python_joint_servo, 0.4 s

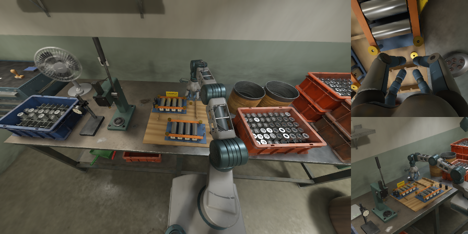R joints 8 -21 60 38 -1 82 70, 745 92 919, 0 0 -100, 56 -83 0, 31, tips 0 -25 157, 25 0 157, 0 25 158, -25 0 157. Torso joints 576. Base. Head 4 50. Camera 17 169 1543, 64 5 -77, 8 -100 0
arm.servo_j([0.148, -0.364, 1.051, 0.667, -0.019, 1.426, 1.214])
arm.gripper.move(0.031)
arm.move_thumb(0.000, -0.025, 0.157)
arm.move_index(0.025, 0.000, 0.157)
arm.move_middle(0.000, 0.025, 0.158)
arm.move_ring(-0.025, 0.000, 0.157)
torso.move(0.576)
base.move(0.000, 0.000, 0.000)
head.move(0.078, 0.880)

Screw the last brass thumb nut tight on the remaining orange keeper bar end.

arm.servo_j([0.004, -0.188, 1.252, 0.421, 0.013, 1.465, 0.948])
arm.move_middle(0.000, 0.025, 0.157)
arm.move_ring(-0.024, 0.000, 0.157)
